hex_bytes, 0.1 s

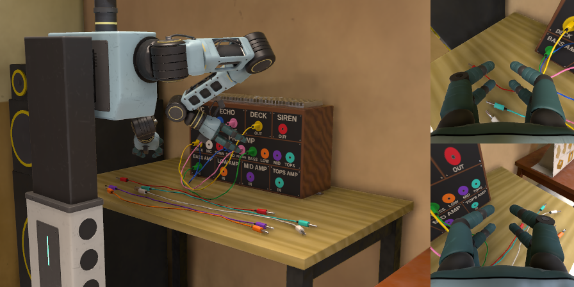R 74 308 1707, 86 51 7, 8 -1 -100, 23, tips 19 -20 131, 19 20 131, -19 20 131, -19 -20 131. L -237 376 1944, -3 54 84, 100 3 2, 24, tips 19 20 131, 19 -20 131, -19 -20 131, -19 20 131. Base. Camera 511, 0 18 98, 100 0 0

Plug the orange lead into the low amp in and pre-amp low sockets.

7B78D88687387E787ACA780080080080080080080080080080080080078F73B7D98CD7E4783C89800800800800800800800800800800800800800800800
